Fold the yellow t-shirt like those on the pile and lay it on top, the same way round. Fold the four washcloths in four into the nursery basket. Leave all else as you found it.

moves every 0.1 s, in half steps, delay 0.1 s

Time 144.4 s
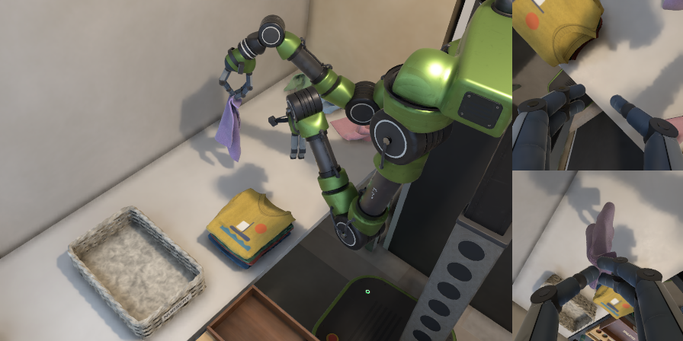C546 R488726551483598499598517506000t500493642i512508644m488507644e585722533 L534746510500600500498500600032t500525646i512476647m488476647e572750442

hold
hold
hold
hold
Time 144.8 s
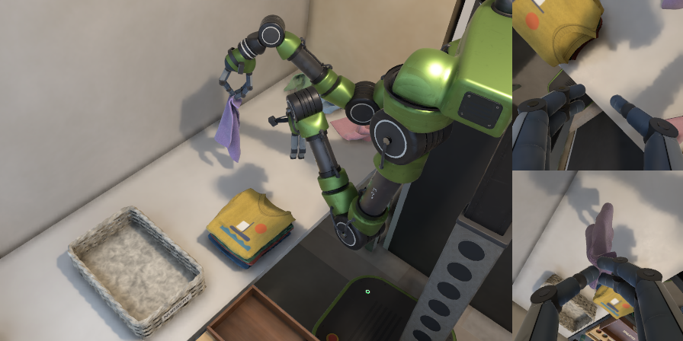C546 R488726551483598499598517506000t500493642i512508644m488507644e585722533 L534746510500600500498500600032t500525646i512476647m488476647e572750442

hold
hold
hold
hold
hold
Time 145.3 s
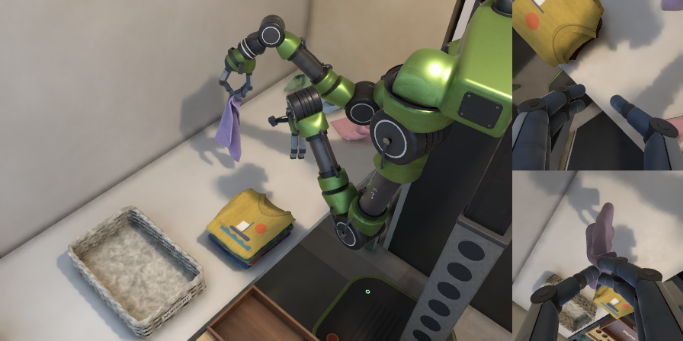C546 R488726551483598499598517506000t500493642i512508644m488507644e585722533 L534746510500600500498500600032t500525646i512476647m488476647e572750442

hold
hold
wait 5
R506502499
R510506500
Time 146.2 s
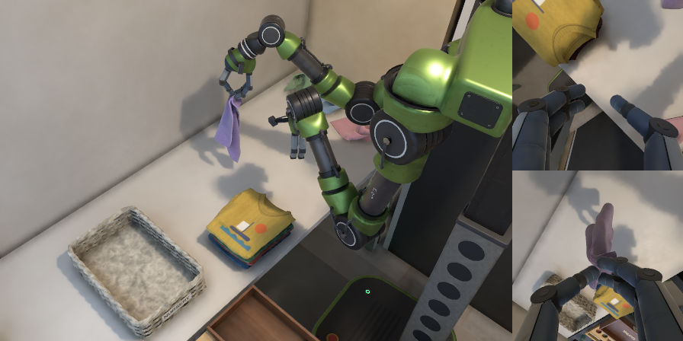C546 R488726551483598499598517506000t500493642i512508644m488507644e585722533 L534746510500600500498500600032t500525646i512476647m488476647e572750442

R520514499
R527520500500500503500
R536528501
R542534500499500504500
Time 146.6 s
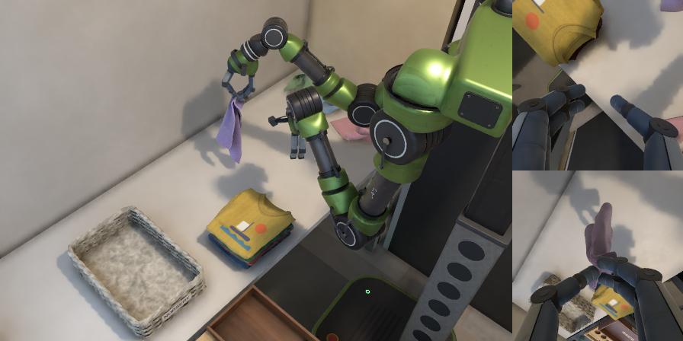C546 R491728551482598499598518506000t500493642i512508644m488507644e587724533 L534746510500600500498500600032t500525646i512476647m488476647e572750442

R546538501
R549542500
R550542501500500503500
R550544501
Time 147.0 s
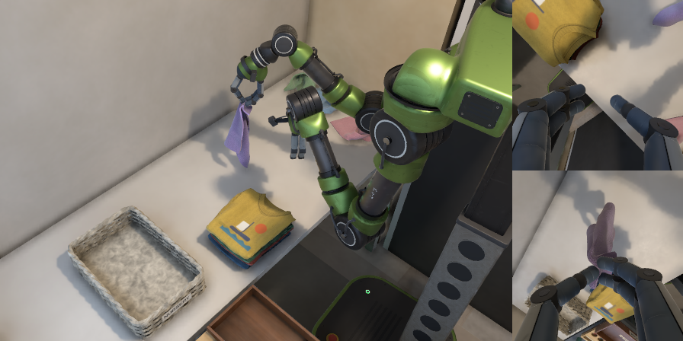C546 R497734551481598499598520506000t500493642i512508644m488507644e593730532 L535746510500600500498500600032t500525646i512476647m488476647e572750442

R550544501499500504500
R549546500
R549548500
R550550501500500503500
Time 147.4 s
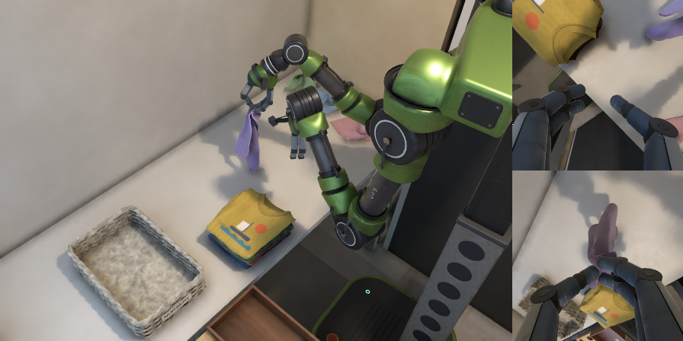C546 R505741551479598499597521506000t500493642i512508644m488507644e602736531 L534746510500600500498500600032t500525646i512476647m488476647e572750442

R552552500500500503500
R554556499499500504500
R554556499
R556560500499502504500 L503504500
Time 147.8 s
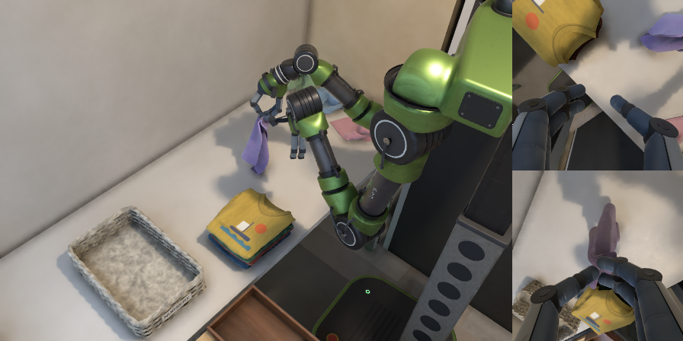C546 R512749551477597498597523506000t500493642i512508644m488507644e611741529 L534746510500600500498500600032t500525646i512476647m488476647e572750442

R558560501 L502506501
R559562500500502503500 L500510500
R559560500 L500514500
R559560500500502503500 L500516500
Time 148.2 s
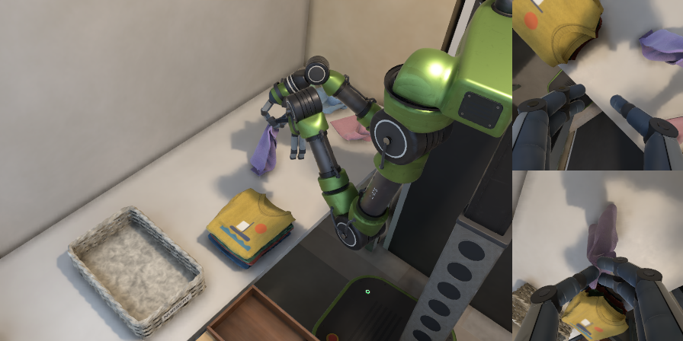C546 R520758552475597498597525505000t500493642i512508644m488507644e622746526 L534747510500600500498500600032t500525646i512476647m488476647e572750442

R559558500 L499520502
R559558500 L500522503
R560556501 L499526504
R562558502 L499526504
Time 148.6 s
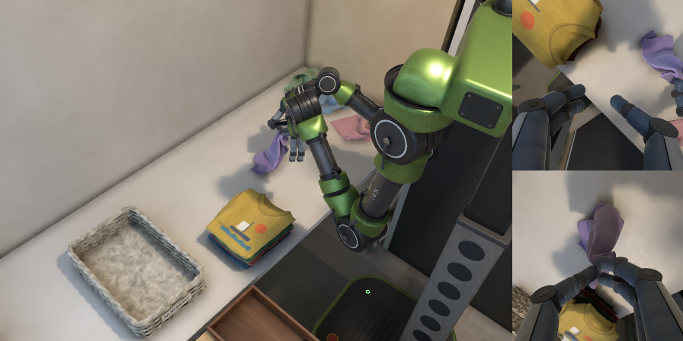C546 R529767552474597499597526505000t500493642i512508644m488507644e633749523 L534750510500600500498500600032t500525646i512476647m488476647e573750440

R568560501 L498528503
R570560501 L498528503
R575562501 L498530503
R579564502500502500500 L498530503
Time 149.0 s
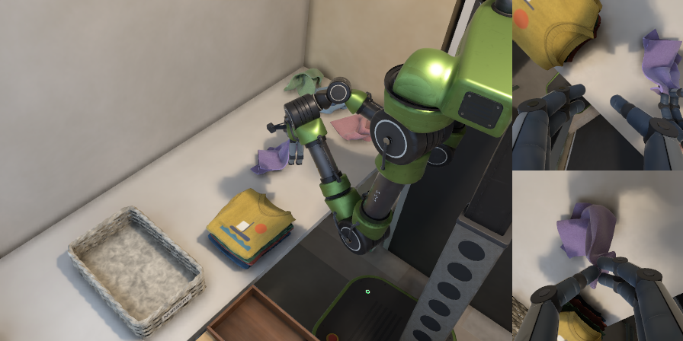C546 R539776553474597499597526504000t500493642i512508644m488507644e644751519 L534754511500600500498500600032t500525646i512476647m488476647e575751438

R581566503 L498530503
R582566501 L498530506t500499500i500501500m500501500
R581564503 L498530506500498500500
R579562502 L498530506
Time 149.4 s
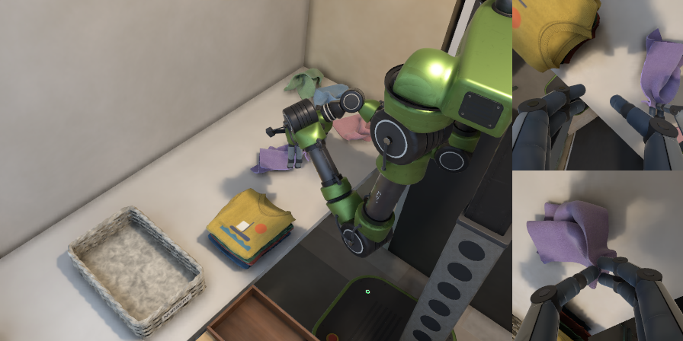C546 R551785553474597499597526504000t500493642i512508644m488507644e655751513 L533758512500600500498500600031t500525646i512477647m488476647e576751437

R577558502 L498528503
R572556502 L498526503
R565550502500502500500 L498524503
R560546501 L499522502
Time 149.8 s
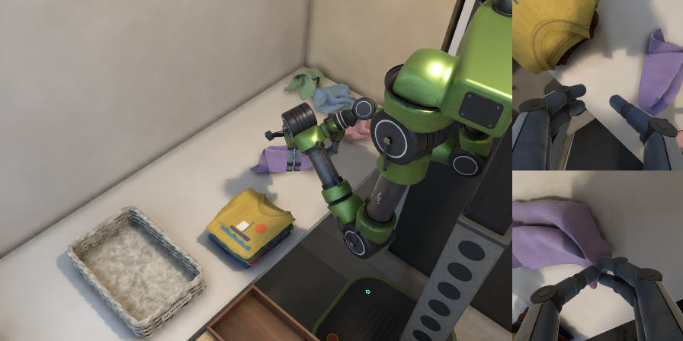C546 R562794554474597499597526504000t500493642i512508644m488507644e664750507 L533763513500600500497500600030t500524646i512477647m488477647e577751435

R552540502 L499518502
R545534502 L499514502
R533526501 L499512502
R524520500
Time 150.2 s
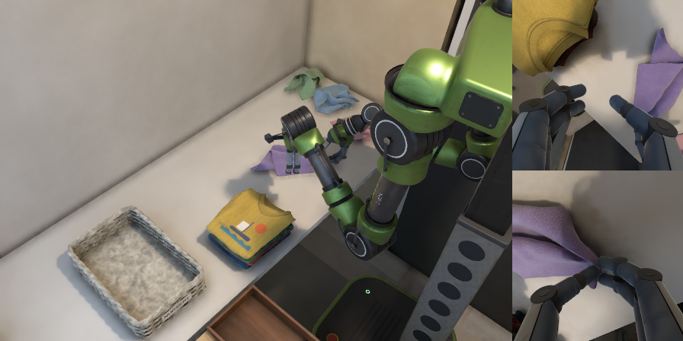C546 R570800554474597499596526503000t500493642i512508644m488507644e668748501 L532765513500600500497500600030t500524646i512477647m488477647e578751435

L500506500
hold
hold
hold
hold
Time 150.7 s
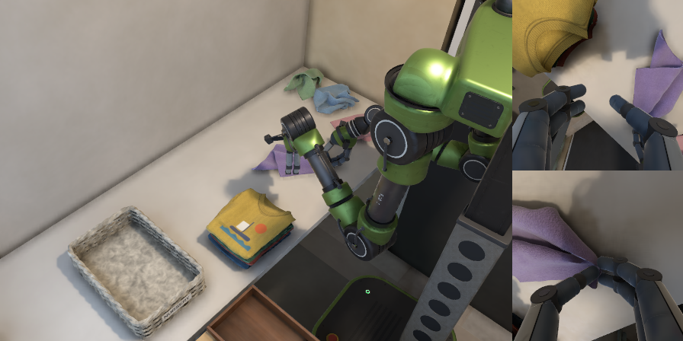C546 R572802554474597499597526503000t500493642i512508644m488507644e670748500 L532766513500600500497500600030t500524646i512477647m488477647e578751434

hold
hold
L502500501
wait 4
L502502501500502500500
L499504504500504500500t500499500
L501508508500508500500m500501500
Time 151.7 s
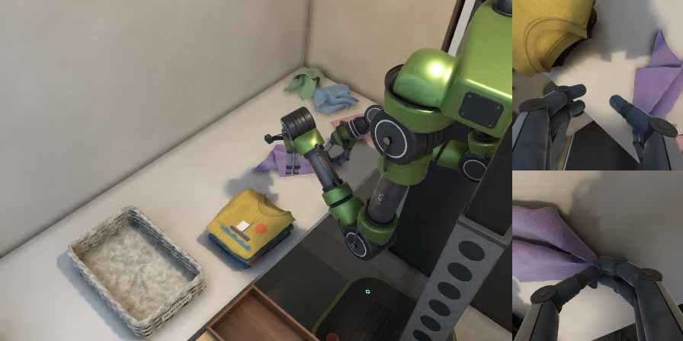C546 R572802554474597499597526503000t500493642i512508644m488507644e670748500 L532766514500600500497500600030t500524646i512477647m488477647e578751434

L501512513500512500500
L502516518500518500500i500501500
L501520523500522500500
L500526527500526500500
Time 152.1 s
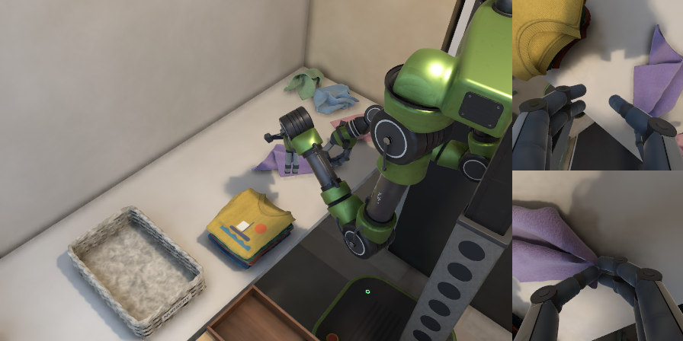C546 R572802554474597499597526503000t500493642i512508644m488507644e670748500 L532768516500600500504500600028t500523645i512477647m488478646e577751435

L500528532500530500500t500499500
L499530536500532500500m500501500
L500532539500536500500
L500534539500538500500
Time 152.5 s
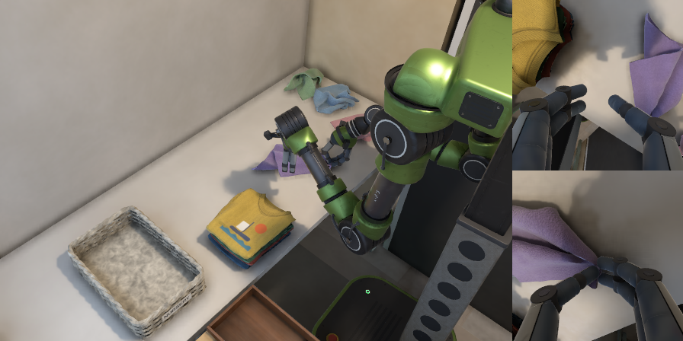C546 R572802554474597499597526503000t500493642i512508644m488507644e670748500 L532772521500600499519501598027t500523645i512478646m488478646e575751438

L500536542499540502500
L500538542499540502500i500501500
L501538544500542500500
L501538544500542500500t500496499i500503499m500503499
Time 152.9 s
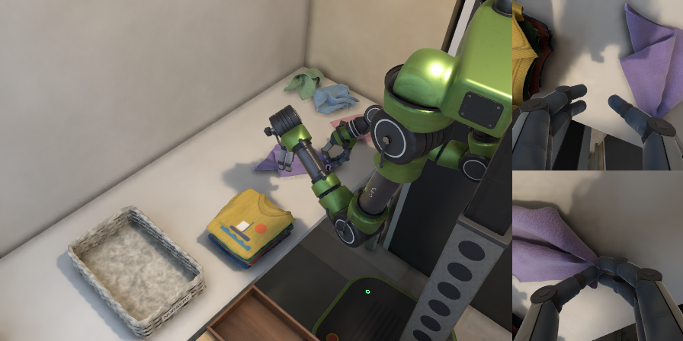C546 R572802554474597499597526503000t500493642i512508644m488507644e670748500 L532777527499600499539501592027t500522645i512478646m488479646e572750443

L501536544500542500500t500499500i500499500m500499500
L500536542500540500500t500497499i500502499m500502499
L500534542500540500500t500501501i500500501m500500501
L500534539500538500500
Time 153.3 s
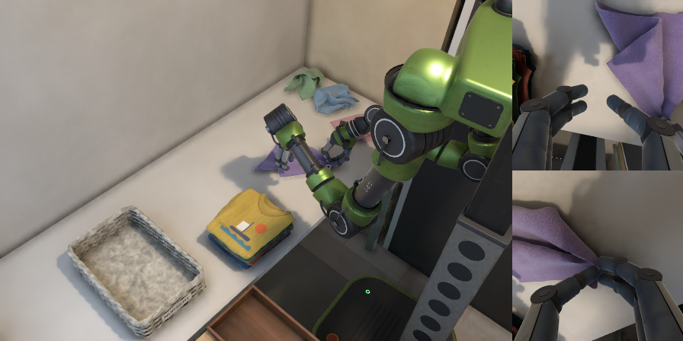C546 R572802554474597499597526503000t500493642i512508644m488507644e670748500 L532783534499600498558502581023t500520645i512480646m488480646e568748449

L501532537500534500500i500499501m500499501
L501528533500530500500i500501500m500501500
L502526528500528500500
L500520524500524500500
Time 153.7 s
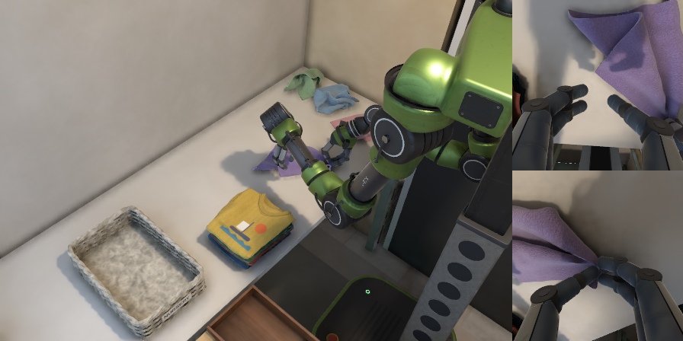C546 R572802554474597499597526503000t500493642i512508644m488507644e670748500 L532788539499600498572502570025t500521646i512480647m488480647e565746455

L499518522500520500500t500499500i500501500m500501500
L500514517500516500500
hold
L501506506502506501500
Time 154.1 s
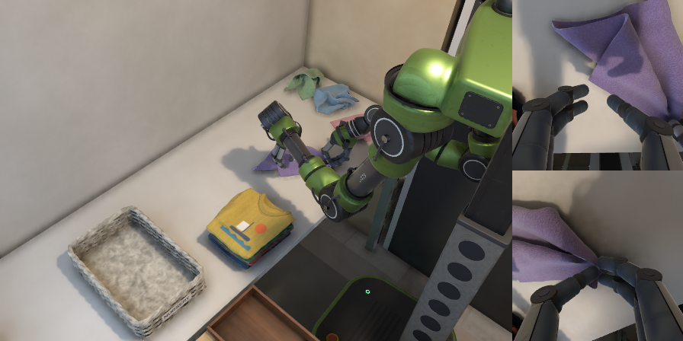C546 R572802554474597499597526503000t500493642i512508644m488507644e670748500 L531791543499600498579502561023t500521646i512481647m488481647e563745459

hold
hold
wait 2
L502504501500502500500
L503510502
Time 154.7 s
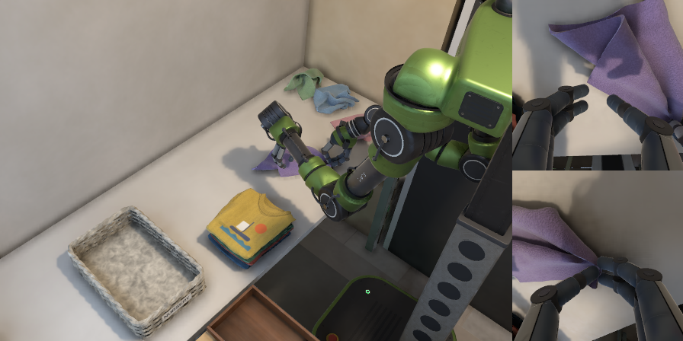C546 R572802554474597499597526503000t500493642i512508644m488507644e670748500 L531791543498600499580502560023t500521646i512481647m488481647e563744460

L507518505500506500500
L508526506500506500500t500499500i500501500m500501500
L510534507500508500500
L509538509501508498500
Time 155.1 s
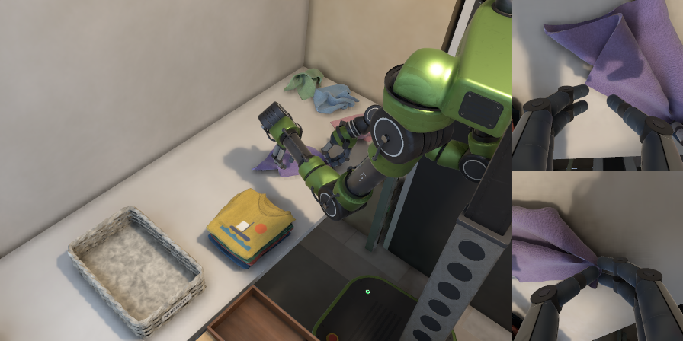C546 R572802554474597499597526503000t500493642i512508644m488507644e670748500 L532793544498600499581502558022t500520646i512481647m488481647e563744461

L507538507501508498500
L507534505
L505528503500504500500
L503524500
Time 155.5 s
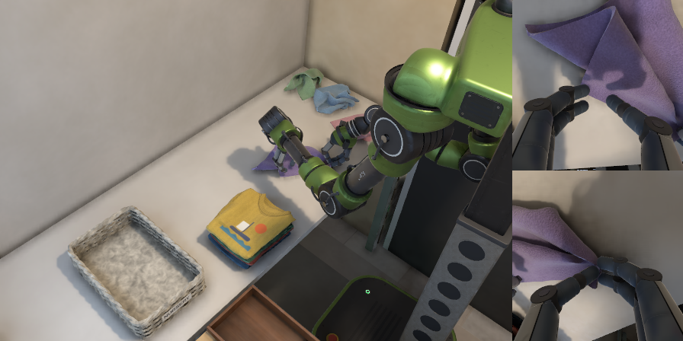C546 R572802554474597499597526503000t500493642i512508644m488507644e670748500 L533799545499600499584501555021t500520646i512481647m488482647e562744462

L502522501
L501520498
L500518500
L501516498
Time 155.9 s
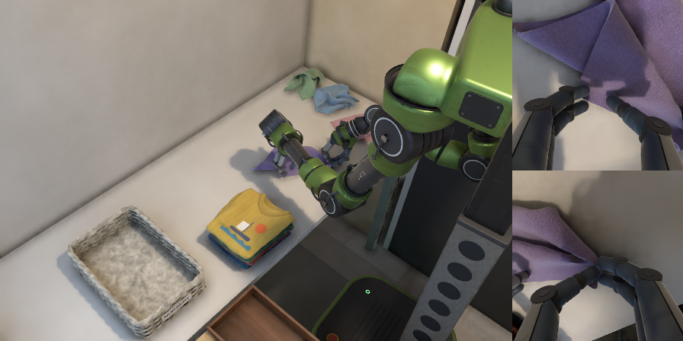C546 R572802554474597499597526503000t500493642i512508644m488507644e670748500 L533802546499600499584502554021t500520646i512481647m488482647e562744462

L501512498
L501510498
hold
hold
